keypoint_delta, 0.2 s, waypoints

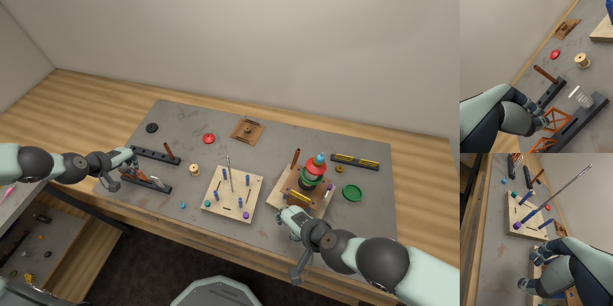R 108 582 143, 0 100 0, -44 0 90, 32, tips 13 17 105, 20 62 105, 5 62 105, -8 34 55. L -332 556 324, 1 100 3, -32 3 -95, 0, tips 13 -32 104, 14 -44 105, 6 -38 54, -8 -35 48. Base. Camera 675, -6 83 55, 100 7 0

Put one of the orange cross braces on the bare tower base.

R500500499501500497498499505t500500500i500499500m500500500r500500500 L506472506t501492497i501508498m500500500r500500500
